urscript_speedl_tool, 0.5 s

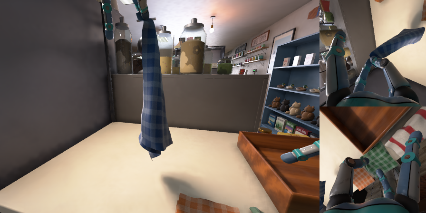R 310 150 163, 7 96 27, -25 28 -93, 26, tips 0 -20 123, 90 0 114, 0 20 123, -96 0 109. L -31 -120 290, 36 67 65, 40 52 -76, 0, tips 0 1 123, 75 0 122, 0 -8 126, -83 0 119. Base. Head 14 14. Camera 321, 0 25 97, 100 0 0

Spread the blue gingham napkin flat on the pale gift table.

speedl(in_tool([0.000, 0.000, 0.000, 0.00, 0.00, 0.00]), a=5) # right
rq_move(202) # right
set_thumb([0.000, 0.000, 0.000]) # right
set_index([0.000, 0.000, 0.000]) # right
set_middle([0.000, 0.000, 0.000]) # right
set_ring([0.000, 0.000, 0.000]) # right
speedl(in_tool([0.000, 0.000, 0.001, 0.00, -0.03, -0.11]), a=5) # left
rq_move(255) # left
set_thumb([0.000, 0.000, 0.000]) # left
set_index([0.000, 0.000, 0.000]) # left
set_middle([0.000, 0.000, 0.000]) # left
set_ring([0.000, 0.000, 0.000]) # left
set_base([0.000, 0.000, 0.000])
set_head([0.00, 0.00])
